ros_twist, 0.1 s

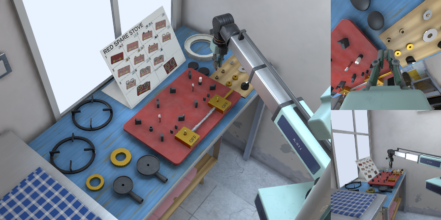R 792 211 109, 0 0 -100, 17 -99 0, 11. Base. Camera -433 630 1241, 65 -9 -75, -14 -99 0

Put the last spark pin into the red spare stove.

twist: {linear: {x: -0.123, y: 0.143, z: 0.103}, angular: {x: 0.00, y: 0.00, z: 0.00}}
gripper: {position: 0.000}
cmd_vel: {linear: {x: 0.000, y: 0.000}, angular: {z: 0.00}}
